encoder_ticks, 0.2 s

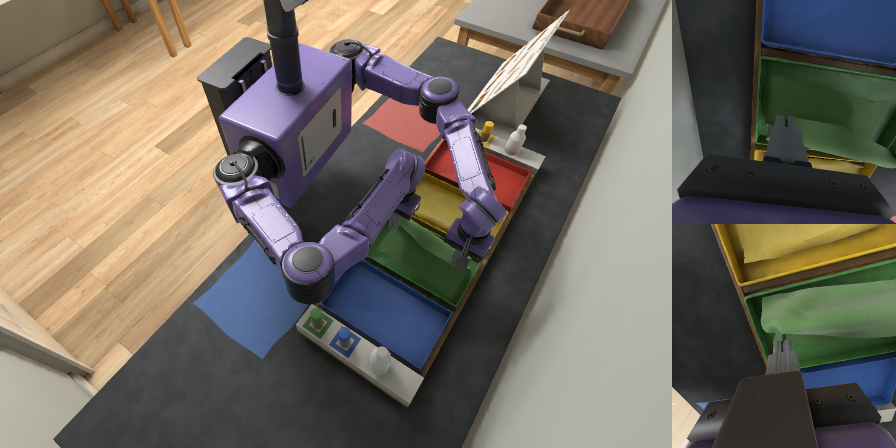R joints 95 32 85 120 -55 -104 38, 373 -43 913, 0 -1 -100, 99 -12 0, 1. L joints 93 -4 85 54 63 105 -73, 560 -71 916, 0 -1 -100, -99 12 0, 2. Torso joints 709. Base. Camera 555 -632 1800, -30 48 -83, 87 50 -3
3130,2410,3015,3413,1426,862,2477,1,3109,2002,3010,2659,2766,3247,1218,2,709,0,0,2048

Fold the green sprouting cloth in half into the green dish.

3137,2390,3015,3400,1433,864,2488,0,3113,2013,3009,2669,2768,3248,1212,5,709,0,0,2048
